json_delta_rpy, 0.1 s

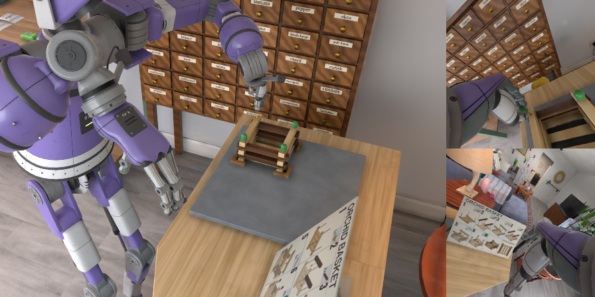R 491 -219 434, 0 0 -100, 100 0 0, 96, tips 15 -12 123, 21 106 124, 4 106 125, -13 107 122. L 282 461 147, 0 0 -100, 42 -91 0, 10, tips 15 -33 124, 24 -56 125, 7 -59 125, -10 -42 56. Base. Camera 883 -581 927, -45 64 -63, 81 59 3

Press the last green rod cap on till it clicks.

{"left": {"position": {"x": -0.1, "y": 0.1, "z": -0.6}, "grip": 0.00}}
